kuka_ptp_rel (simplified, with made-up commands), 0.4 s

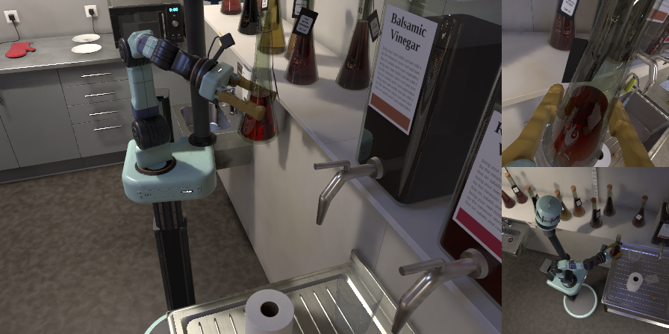R joints -24 -13 97 56 44 -59, 325 259 1525, 45 83 -32, 88 -48 -2, 56. Torso joints 967. Camera 1060 128 1885, -81 12 -57, 14 99 1

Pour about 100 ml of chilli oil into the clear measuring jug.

PTP_REL {A1 0.36, A2 3.71, A3 5.92, A4 0.07, A5 -1.14, A6 0.47}
GRIP(46.4)
